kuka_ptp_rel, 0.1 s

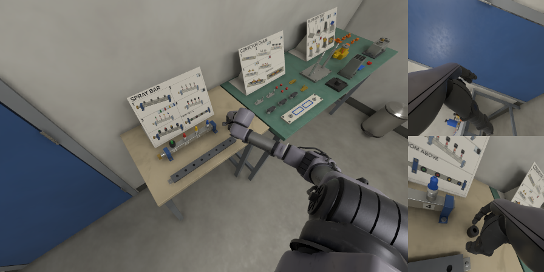R joints -8 45 92 14 -60 58, 428 -600 909, 0 0 -100, 68 -73 0, 26, tips 15 18 125, 23 75 126, 5 44 74, -11 40 66, -27 37 59. L joints -10 24 110 154 41 -161, 503 376 929, 42 55 -72, -89 9 -45, 96, tips 15 12 123, 26 -105 124, 5 -106 125, -16 -106 122, -40 -102 103. Torso joints 554. Base. Head -53 56. Camera 203 -57 1655, 34 -44 -83, -80 -60 0

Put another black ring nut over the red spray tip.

R: PTP_REL {A1 0.39, A2 -0.32, A3 -0.92, A4 -0.07, A5 0.56, A6 -0.49}
R: GRIP(26.1)
